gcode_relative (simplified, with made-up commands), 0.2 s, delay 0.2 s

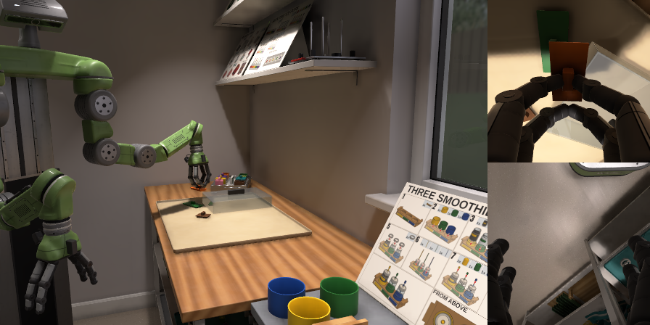R 399 -228 38, 0 0 -100, 0 100 0, 126, tips 18 -74 147, 18 74 147, -18 74 147, -18 -74 147. L 228 643 106, 16 -7 -98, 29 96 -2, 6, tips 18 10 147, 18 -12 147, -18 -5 144, -18 6 144. Base. Camera 1168 -783 480, -44 88 -16, 89 45 -1

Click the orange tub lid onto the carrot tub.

T2 G91 G1 X19.0 Y4.1 Z3.9 A-0.2 B0.1 C-8.1 S0.0
T2 M100 (thumb) 0.0 1.1 1.0
T2 M100 (index) 0.0 -2.1 1.1
T2 M100 (middle) 0.0 -1.3 1.4
T2 M100 (ring) 0.0 2.1 1.1
